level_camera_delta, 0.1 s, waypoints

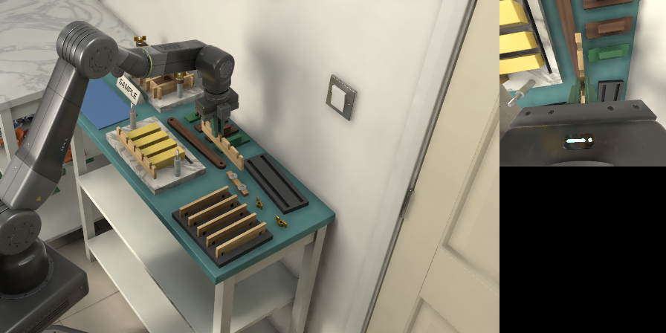R -7 1129 1409, 5 100 2, 83 -6 56, 7. Base. Camera 1234, 5 66 75, 100 -7 0

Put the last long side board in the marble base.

R472497510503506497493 B500500500
